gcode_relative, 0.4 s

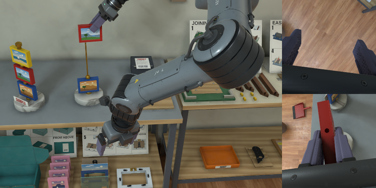R 490 -168 385, 63 26 -73, 38 -92 0, 23. L 287 374 243, 22 -27 -94, -78 -62 0, 94. Base. Camera 140 1102 953, 8 -82 -57, -99 -13 4

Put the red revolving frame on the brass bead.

T1 G91 G1 X23.2 Y-14.6 Z-9.0 A0.0 B0.0 C0.0 S0.1
